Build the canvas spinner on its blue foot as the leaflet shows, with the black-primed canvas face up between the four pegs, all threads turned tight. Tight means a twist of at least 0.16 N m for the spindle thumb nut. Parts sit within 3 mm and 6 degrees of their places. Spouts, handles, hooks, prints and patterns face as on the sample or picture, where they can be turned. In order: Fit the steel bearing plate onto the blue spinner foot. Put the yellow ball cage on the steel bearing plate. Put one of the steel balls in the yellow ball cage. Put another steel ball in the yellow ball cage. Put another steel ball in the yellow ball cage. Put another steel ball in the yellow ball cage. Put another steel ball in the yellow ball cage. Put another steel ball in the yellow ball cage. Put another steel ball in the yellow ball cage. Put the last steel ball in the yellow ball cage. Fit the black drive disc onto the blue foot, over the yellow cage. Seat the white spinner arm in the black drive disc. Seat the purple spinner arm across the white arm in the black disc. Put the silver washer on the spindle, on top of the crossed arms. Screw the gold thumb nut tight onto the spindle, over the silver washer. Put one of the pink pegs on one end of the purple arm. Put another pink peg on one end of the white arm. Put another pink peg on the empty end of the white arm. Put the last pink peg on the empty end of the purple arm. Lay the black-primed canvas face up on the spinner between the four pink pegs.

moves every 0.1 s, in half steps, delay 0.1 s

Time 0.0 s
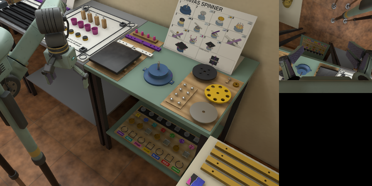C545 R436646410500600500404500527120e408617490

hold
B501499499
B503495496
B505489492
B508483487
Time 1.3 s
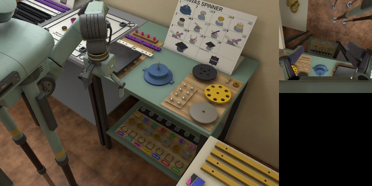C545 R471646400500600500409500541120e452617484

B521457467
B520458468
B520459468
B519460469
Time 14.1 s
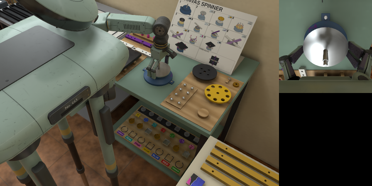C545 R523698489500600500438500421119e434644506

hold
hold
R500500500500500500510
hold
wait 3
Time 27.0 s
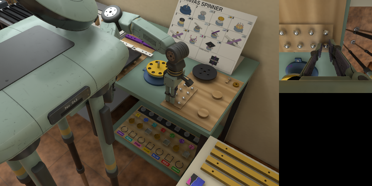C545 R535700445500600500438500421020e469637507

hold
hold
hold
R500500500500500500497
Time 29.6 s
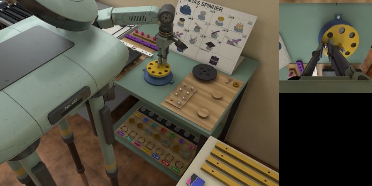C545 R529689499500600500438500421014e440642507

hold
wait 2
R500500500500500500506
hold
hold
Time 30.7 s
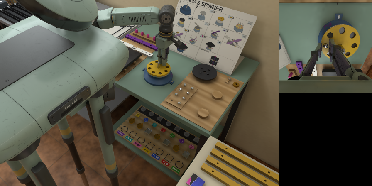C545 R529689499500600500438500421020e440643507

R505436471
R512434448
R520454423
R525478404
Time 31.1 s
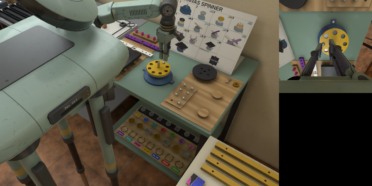C545 R530677493500600500438500421020e443636506

R525502397
R525514397
R524524400
R524532400e570504503
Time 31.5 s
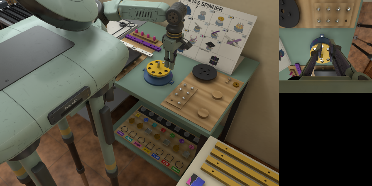C545 R535675471500600501438500421020e453629505

R524540400e582522507
R525546404e581516501
R522552415e573504492
R518554427e571520496
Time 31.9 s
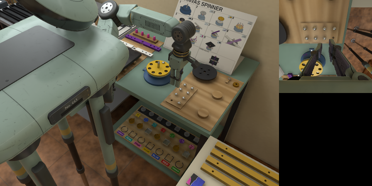C545 R540683450500600500438500421020e469630505

R510548456e554546507
R504540481e529542508
R501524494
hold
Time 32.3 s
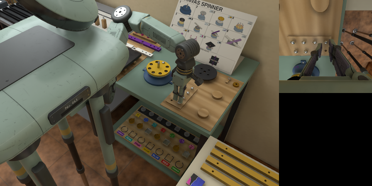C545 R543694439500600500438500421020e481637505

hold
hold
hold
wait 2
R500514500
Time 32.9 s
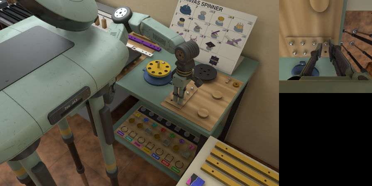C545 R543695439500600500438500421020e481637505

R500526500
R500526500
R500518500
hold
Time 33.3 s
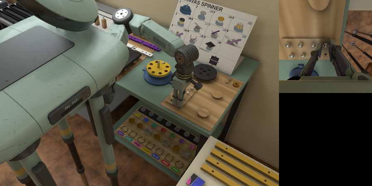C545 R543699439500600500438500421020e482639505

hold
R500500500500500500492
hold
hold
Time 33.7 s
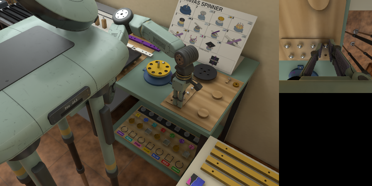C545 R543700439500600500438500421018e482639505

hold
hold
R500500500500500500497
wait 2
R499480503
R496460509
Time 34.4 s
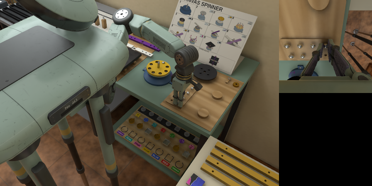C545 R543700439500600500438500421014e482639505

R489448531
R479444553
R474446571
R469448583
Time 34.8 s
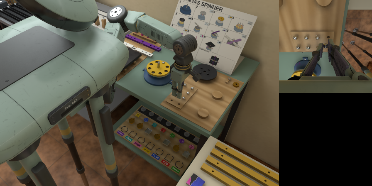C545 R540690445500600500438500421014e474636506

R469456586
R466460590
R466466590e424484491
R466470590e426480487
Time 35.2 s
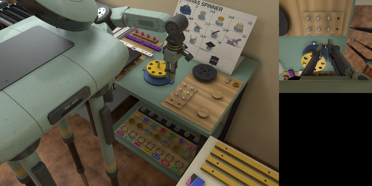C545 R534680464500600499438500421014e457638508

R466476592e434494489
R465486595e433488483
R465500595e440492483
R466514590
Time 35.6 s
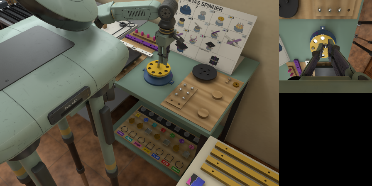C545 R526674484500600499438499421014e441635505

R475538570
R481558549
R491556527
R498544508
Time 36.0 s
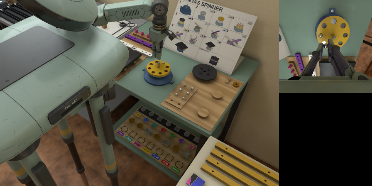C545 R521682500500600499438499421014e433641505

R500530500
R500518500
R500508500
hold
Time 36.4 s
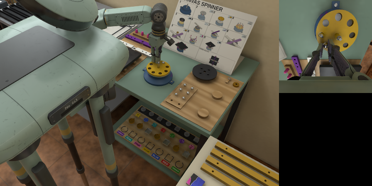C545 R520689501500600500438500421014e432644506

hold
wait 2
R499500498500500500506
hold
R500500500
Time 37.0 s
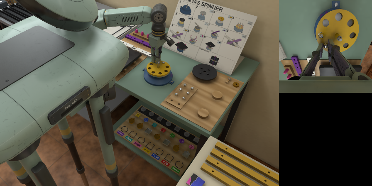C545 R520689501500600500438500421015e432644506

hold
hold
hold
R500476500
R500452500
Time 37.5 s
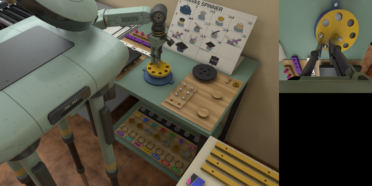C545 R520689501500600500438500421020e431644506

R502442496
R505448490
R515464467
R527484441
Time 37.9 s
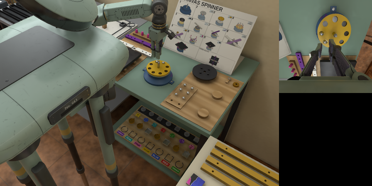C545 R521678500500600500438500421020e433639504

R538500417
R541514408
R540522406
R544528404
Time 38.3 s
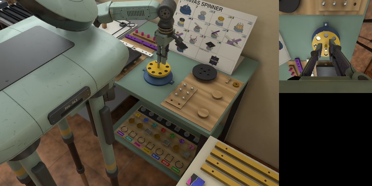C545 R528677484500600500438500421020e442634505

R541532408
R540538409
R538544417
R532548430e575532510
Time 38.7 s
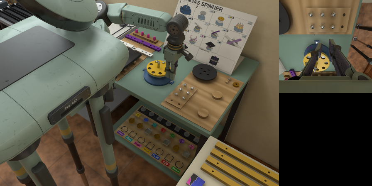C545 R536684463499600500438500421020e457630505

R521548454e556546514
R510540482e524530508
R502522496e505512504
Re501508502
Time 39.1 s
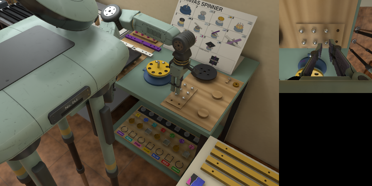C545 R541694453499600500439500421020e469636507

hold
hold
hold
hold
hold
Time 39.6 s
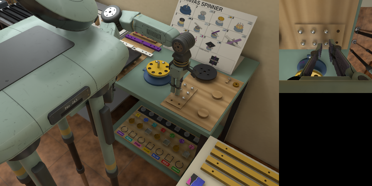C545 R541695453500600500438500421020e469637507

R500514500
R499528498
R499526498
R500516500
R498508501
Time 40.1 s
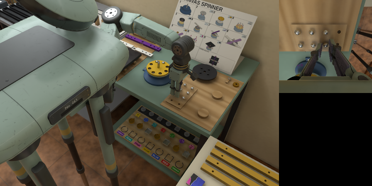C545 R541699453500600500438500421020e469639508

hold
hold
R502498499500498500492
hold
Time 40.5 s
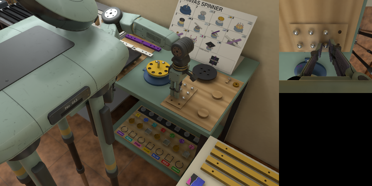C545 R541700453500600500438500421020e469639508

R500500500
hold
hold
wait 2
R499480503
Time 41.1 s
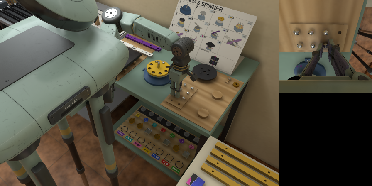C545 R541700453500600500439500421014e469639508

R497460511
R492450536
R486448561
R483452582
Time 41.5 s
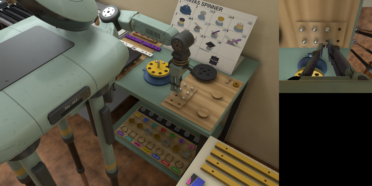C545 R540693456500600500439500421014e466637508

R481460590
R478470596
R480478595
R481492587
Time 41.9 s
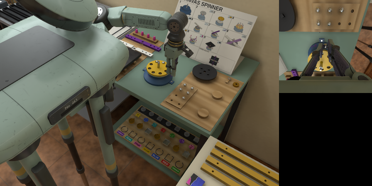C545 R536684475500600499439500421014e453638508

R484508572
R490524544
R497530518
R501526502
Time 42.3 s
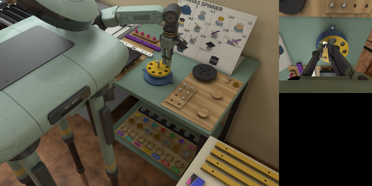C545 R533685491500600499439499421014e446641508

R500518500
R500510500
hold
hold
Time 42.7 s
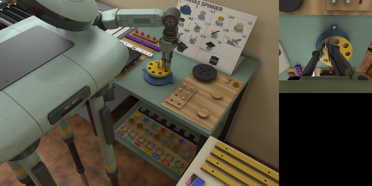C545 R533689491500600500439500421014e446643509

hold
hold
R500500500500500500506
hold
hold
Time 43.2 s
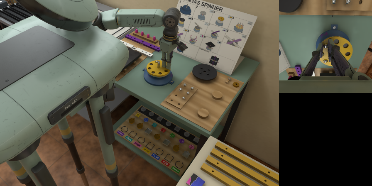C545 R533689491500600500439500421016e446643509

hold
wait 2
R500478500
R499456498
R501444497
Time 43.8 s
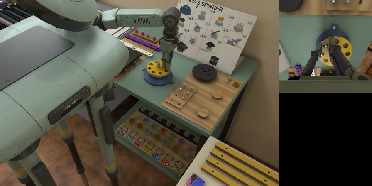C545 R533688491500600500439500421020e446643508

R503448493
R511462472
R519480448
R529500425
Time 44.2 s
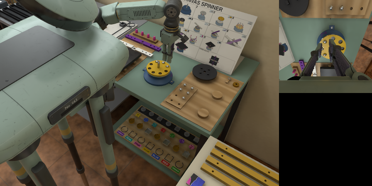C545 R534677488500600500439500421020e448637507

R533514413
R534522410
R534526410
R532532412
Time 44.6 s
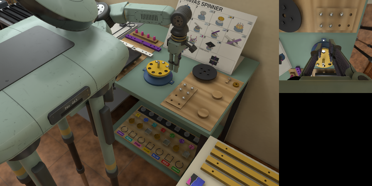C545 R540679471500600500439500421020e459633506

R531540414
R529546423
R525550435
R514544463
